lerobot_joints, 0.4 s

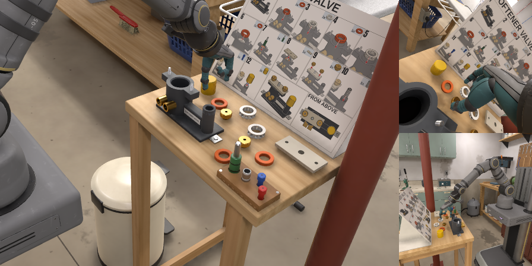R joints 5 32 10 98 -25 15 24, 591 35 89, -1 0 -100, 100 0 -1, 34, tips 13 7 105, 13 72 105, 5 37 63. Torso joints 524. Base. Camera -52 -610 644, 54 57 -62, 77 -64 7
{"j1.pos": 5.2, "j2.pos": 32.0, "j3.pos": 10.0, "j4.pos": 97.9, "j5.pos": -24.9, "j6.pos": 15.0, "j7.pos": 24.0, "grip.pos": 43, "thumb_x.pos": 12.8, "thumb_y.pos": 7.2, "thumb_z.pos": 104.8, "index_x.pos": 13.0, "index_y.pos": 71.8, "index_z.pos": 105.2, "middle_x.pos": 5.0, "middle_y.pos": 36.6, "middle_z.pos": 62.6, "t1.pos": 523.6, "forward.pos": 0.0, "left.pos": 0.0, "turn_left.pos": 0.0}

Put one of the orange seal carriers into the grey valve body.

{"j1.pos": -0.1, "j2.pos": 43.7, "j3.pos": 5.8, "j4.pos": 87.1, "j5.pos": -26.3, "j6.pos": 13.5, "j7.pos": 27.0, "grip.pos": 43, "thumb_x.pos": 12.9, "thumb_y.pos": 6.9, "thumb_z.pos": 104.8, "index_x.pos": 13.3, "index_y.pos": 71.5, "index_z.pos": 105.1, "middle_x.pos": 5.0, "middle_y.pos": 36.6, "middle_z.pos": 61.9, "t1.pos": 523.6, "forward.pos": 0.0, "left.pos": 0.0, "turn_left.pos": 0.0}
